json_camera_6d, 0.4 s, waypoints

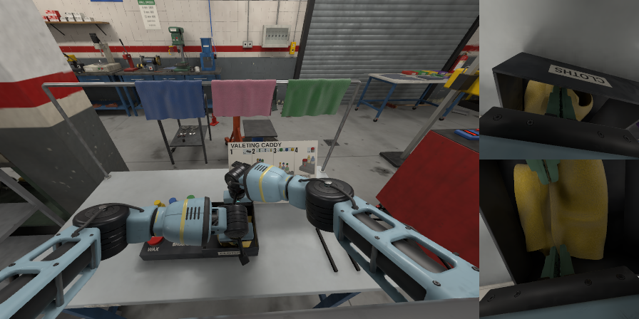R -7 237 706, 1 83 56, -100 4 -4, 6. L -13 309 609, -1 65 76, -100 4 -5, 2. Base. Camera 1454, 0 -79 -62
{"right": {"position": [-0.007, 0.237, 0.706], "rotation": [0.053, 0.556, -0.830, -0.999, 0.039, -0.038], "gripper": 0.006}, "left": {"position": [-0.013, 0.309, 0.609], "rotation": [0.059, 0.759, -0.648, -0.998, 0.037, -0.048], "gripper": 0.002}, "base": [0.000, 0.000, 0.000]}

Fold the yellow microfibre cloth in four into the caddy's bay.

{"right": {"position": [0.001, 0.235, 0.702], "rotation": [0.054, 0.555, -0.830, -0.998, 0.038, -0.040], "gripper": 0.006}, "left": {"position": [-0.004, 0.306, 0.606], "rotation": [0.059, 0.759, -0.649, -0.998, 0.036, -0.048], "gripper": 0.004}, "base": [0.000, 0.000, 0.000]}
